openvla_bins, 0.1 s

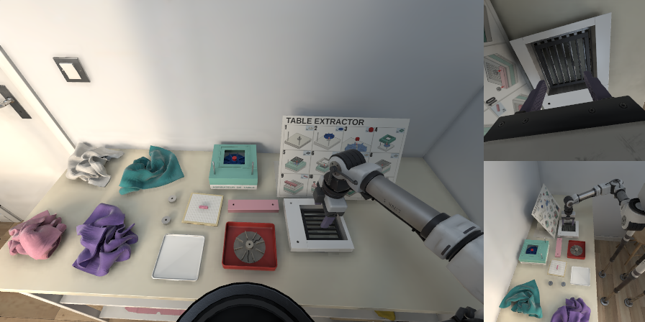R 254 164 685, -1 70 72, -1 72 -70, 72. Base. Head 2 46. Camera 679, 0 -70 -72

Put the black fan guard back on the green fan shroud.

130 131 129 128 128 128 168 128 128 128 128 128
